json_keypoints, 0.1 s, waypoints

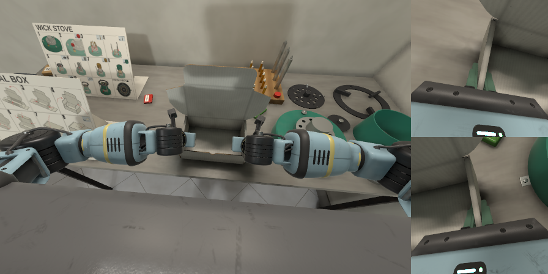R 488 -121 29, 58 -2 -81, -1 -100 2, 10. L 491 119 28, 57 0 -82, 0 -100 0, 10. Base. Head 5 58. Camera 183 6 533, 53 4 -85, 8 -100 0
{"right": {"points": [418.0, -118.2, 126.9, 487.7, -106.2, 28.8, 487.3, -136.0, 29.4]}, "left": {"points": [422.2, 118.6, 126.9, 490.7, 104.1, 28.4, 490.7, 133.7, 28.5]}, "base": [0.0, 0.0, 0.000], "head": [0.084, 1.009]}

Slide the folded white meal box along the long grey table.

{"right": {"points": [416.9, -175.6, 122.1, 487.6, -164.2, 24.7, 487.3, -193.6, 25.5]}, "left": {"points": [422.8, 59.9, 123.0, 491.2, 47.5, 24.3, 491.0, 74.4, 24.5]}, "base": [-0.1, 0.0, -0.001], "head": [0.087, 1.007]}
